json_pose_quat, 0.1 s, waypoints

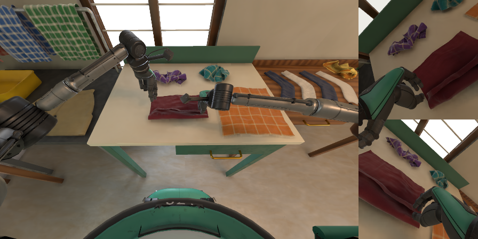R 485 -104 881, 6 0 -100, 100 0 6, 7, tips 15 36 125, 23 58 126, 6 58 125, -10 40 66, -22 39 59. L 512 119 930, -42 0 -91, -91 0 42, 12, tips 15 -34 124, 24 -61 126, 6 -60 126, -10 -41 66, -21 -39 60. Base. Head 0 48. Camera 124 0 1303, 58 0 -81, 0 -100 0
{"right": {"position": [0.485, -0.104, 0.881], "rotation": [0.021, 0.708, 0.706, 0.022], "gripper": 0.007, "thumb": [0.015, 0.036, 0.125], "index": [0.023, 0.058, 0.126], "middle": [0.006, 0.058, 0.125], "ring": [-0.010, 0.040, 0.066], "little": [-0.022, 0.039, 0.059]}, "left": {"position": [0.512, 0.119, 0.930], "rotation": [0.152, 0.691, -0.690, -0.153], "gripper": 0.012, "thumb": [0.015, -0.034, 0.124], "index": [0.024, -0.061, 0.126], "middle": [0.006, -0.060, 0.126], "ring": [-0.010, -0.041, 0.066], "little": [-0.021, -0.039, 0.060]}, "base": [0.000, 0.000, 0.000], "head": [0.001, 0.839]}

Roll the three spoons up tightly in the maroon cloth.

{"right": {"position": [0.484, -0.104, 0.877], "rotation": [0.017, 0.708, 0.706, 0.016], "gripper": 0.008, "index": [0.023, 0.057, 0.126], "little": [-0.021, 0.039, 0.059]}, "left": {"rotation": [0.155, 0.689, -0.690, -0.156], "gripper": 0.013, "thumb": [0.015, -0.033, 0.125]}}
